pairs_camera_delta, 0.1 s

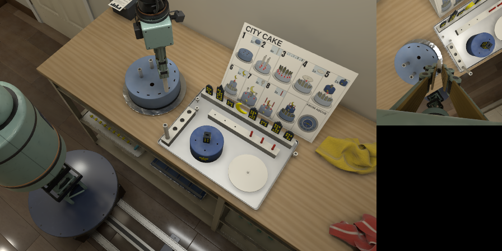R -87 -189 1016, 4 49 87, 23 84 -48, 15. Base. Camera 1044, -3 -47 -88

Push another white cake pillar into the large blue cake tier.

position x=-15 y=-50 z=+27 rotation rx=+1.0 ry=-0.5 rz=+0.1 grip=-2 | base forward=+0 left=+0 turn_left=+0.0
